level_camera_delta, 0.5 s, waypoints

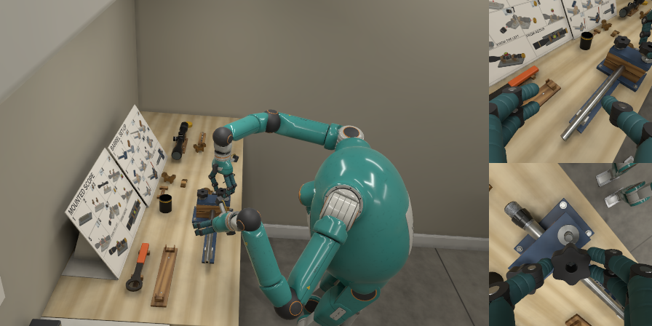R -12 1043 1574, 4 100 0, 76 -3 -65, 38, tips 0 -28 145, 12 27 146, -12 27 146. L -47 987 1290, -52 57 63, 78 0 63, 72, tips 0 45 145, 12 -44 147, -12 -44 146. Base. Camera 1186, 4 50 86, 100 -7 0

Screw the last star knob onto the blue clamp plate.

R514512518501499501485t500524492i500482494m500482495 L500500501500500500501t500501500i500500500m500500500 B500500500
